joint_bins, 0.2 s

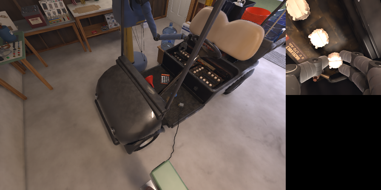R joints 16 13 29 77 59 -104 124, 641 -660 532, 8 13 -99, -84 55 0, 20, tips 0 -20 176, 15 21 177, -15 22 177. Torso joints 671. Base. Camera -934 -1978 1822, 29 51 -81, 87 -50 0

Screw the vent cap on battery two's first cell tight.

128 128 128 128 128 128 128 8 128 119 133 128 136 132 128 136 131 128 128 128 128
